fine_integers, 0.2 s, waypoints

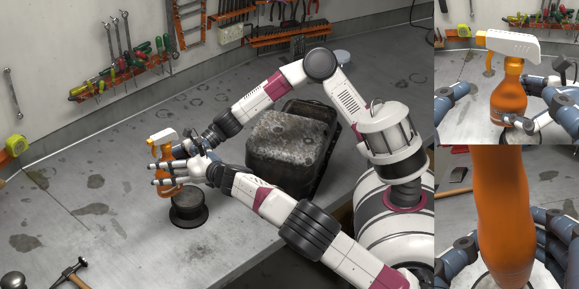R 720 -229 178, 69 60 -40, 66 -75 0, 44, tips 0 -31 144, 23 29 146, 0 31 147, -23 32 146. L 672 -161 312, 70 -66 -27, -69 -73 0, 77, tips 0 48 145, 23 -99 133, 0 -47 146, -23 -102 129. Camera 427 1126 1434, 9 -77 -64, -100 -9 -2
72015,-22905,17847,-22042,-8236,-14333,4437,0,-3120,14443,2303,2948,14644,0,3086,14660,-2303,3154,14635,67236,-16141,31196,20447,-8169,15477,7722,0,4816,14473,2303,-9880,13253,0,-4676,14622,-2303,-10227,12920

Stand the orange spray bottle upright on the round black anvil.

71981,-22938,17975,-22042,-8232,-14343,2942,0,-35,13216,2303,1158,14156,0,1195,14167,-2303,1264,14143,66639,-15559,31392,20472,-8202,15423,7654,0,4798,14458,2303,-10105,13032,0,-4721,14625,-2303,-10217,12993
